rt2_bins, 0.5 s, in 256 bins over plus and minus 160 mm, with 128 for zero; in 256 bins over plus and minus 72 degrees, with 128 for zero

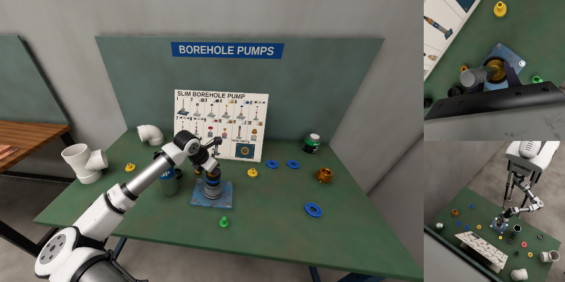R 728 43 162, 37 -34 -86, -68 -74 0, 40. Base. Head 5 36. Camera 257 8 650, 81 7 -59, 9 -100 0

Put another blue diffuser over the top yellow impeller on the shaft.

0 98 136 146 128 128 128 69 128 128 128 128 128
